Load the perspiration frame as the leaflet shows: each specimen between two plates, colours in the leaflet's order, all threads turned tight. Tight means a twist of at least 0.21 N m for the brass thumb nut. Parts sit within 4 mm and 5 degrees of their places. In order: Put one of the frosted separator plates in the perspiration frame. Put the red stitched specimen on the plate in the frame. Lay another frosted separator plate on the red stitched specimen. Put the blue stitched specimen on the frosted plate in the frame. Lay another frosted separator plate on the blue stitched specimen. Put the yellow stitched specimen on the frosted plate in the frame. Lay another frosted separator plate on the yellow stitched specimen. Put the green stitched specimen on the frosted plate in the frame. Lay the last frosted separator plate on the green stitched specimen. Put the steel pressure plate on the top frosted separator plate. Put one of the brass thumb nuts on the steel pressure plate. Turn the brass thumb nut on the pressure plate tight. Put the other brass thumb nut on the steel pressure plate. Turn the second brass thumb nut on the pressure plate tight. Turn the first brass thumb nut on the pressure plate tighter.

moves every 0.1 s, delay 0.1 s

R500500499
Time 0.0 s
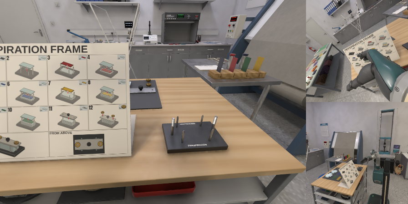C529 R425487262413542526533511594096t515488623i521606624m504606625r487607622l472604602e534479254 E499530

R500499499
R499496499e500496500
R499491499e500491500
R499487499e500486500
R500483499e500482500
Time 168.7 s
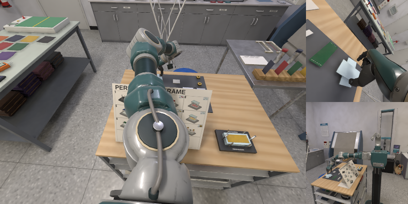C550 R503637426500598520400499507046t515505624i515588626m506543574r490540566l478539559e493554354 E414550

hold
hold
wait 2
R500499496
R501498495
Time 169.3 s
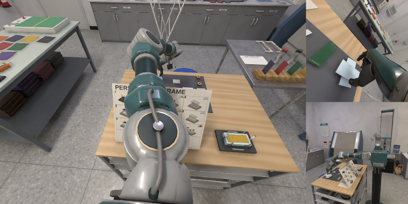C550 R503637426500598520400498507046t515505624i515588626m506543574r490540566l478539559e493553354 E414550

hold
hold
hold
R499506491
R500513485
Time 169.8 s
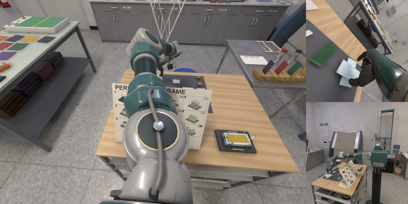C550 R503637425500598520400498507046t515505624i515588626m506543574r490540566l478539559e492553354 E414550

R499518481
R500519481
R500519487
R501516494
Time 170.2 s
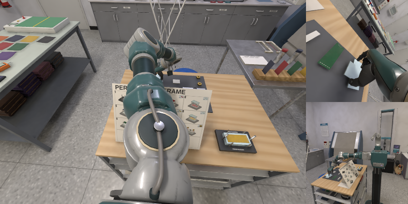C550 R503645419500598520400498507046t515505624i515588626m506543574r490540566l478539559e491553354 E414550

R501512499
R500507500
R500503499
hold
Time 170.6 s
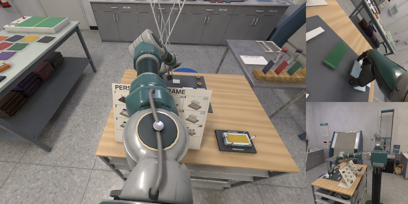C550 R503650419500598520400498507046t515505624i515588626m506543574r490540566l478539559e495554354 E414550

hold
Rt500503500i500498500
Rt500506500i500496500
hold
Rt500505500i500496500
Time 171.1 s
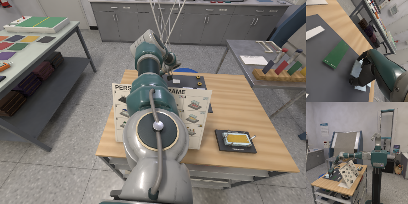C550 R503651419500598520400498507040t515509624i515585626m506543574r490540566l478539559e496555354 E414550

Rt500502500i500498500
Rt501510499i501490499m500500499r500500498l501500499
Rt500501500i500498500m500500501r500499500l501500500
Rt501510499i501490499m500500499r500500498l501500499
R499498497t501517498i501482498m500500497r500500497l500500497
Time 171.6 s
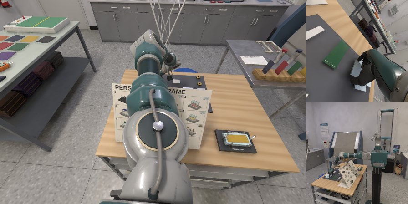C550 R503651419500598520400498507036t515512624i515582625m506543574r490540566l479539559e496555354 E414550

R499498494t501516498i501484498l501500497e502497500
R499498491t501513499i501486499m500500497r500500497e500495500
R499498487t501510499i501491499m500500497r500500497l501501498e497495500
R499498486t500507500i500493500m500500497l500500498e495495500
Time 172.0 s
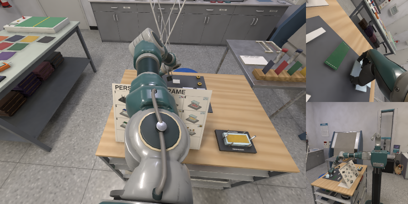C550 R503651416500598520400498508035t515513624i515581625m506544570r490540562l479539556e494553354 E414550

R499498487t500505500i500495500m500500497r500500497l500500498
R499499489t500504500i500496500r500501499l500500499
Rt500501500i500498500m500500501r500500501l500501500
Rt501500500i501500500l500500501
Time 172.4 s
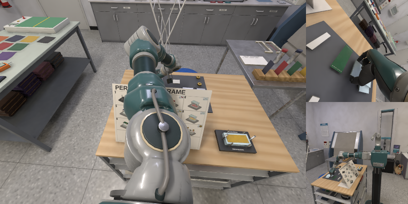C550 R502651413500598520400498507036t515512624i515581626m506544567r490540560l479540554e491552354 E414550

R500499498t500499500i500501500
Rt500499500i500502500
Rt500498500i500502500
Rt500497500i500503500
